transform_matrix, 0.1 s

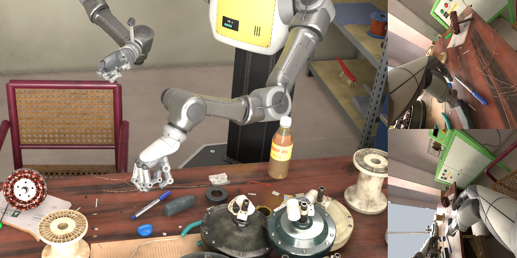R 584 -197 191, 73 68 8, 65 -65 -40, 12, tips 16 30 122, 18 71 123, 7 47 80, -11 43 71. L 846 138 65, 13 22 -97, -86 51 0, 13, tips 16 -30 122, 18 -72 124, 7 -47 80, -11 -43 71. Camera 1780 802 1018, -72 -42 -55, -53 85 4
right matrix: 0.221 0.649 0.728 0.584 -0.338 -0.649 0.681 -0.197 0.915 -0.397 0.075 0.191; gripper: 0.012; thumb: 0.016 0.030 0.122; index: 0.018 0.071 0.123; middle: 0.007 0.047 0.080; ring: -0.011 0.043 0.071
left matrix: -0.497 -0.858 0.129 0.846 -0.830 0.514 0.215 0.138 -0.251 0.000 -0.968 0.065; gripper: 0.013; thumb: 0.016 -0.030 0.122; index: 0.018 -0.072 0.124; middle: 0.007 -0.047 0.080; ring: -0.011 -0.043 0.071

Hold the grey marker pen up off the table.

right matrix: 0.220 0.650 0.727 0.584 -0.336 -0.649 0.682 -0.197 0.916 -0.395 0.076 0.191; gripper: 0.013; index: 0.018 0.071 0.124; middle: 0.007 0.047 0.081
left matrix: -0.617 -0.774 0.144 0.858 -0.743 0.633 0.219 0.149 -0.261 0.028 -0.965 0.064; gripper: 0.014; ring: -0.011 -0.044 0.071
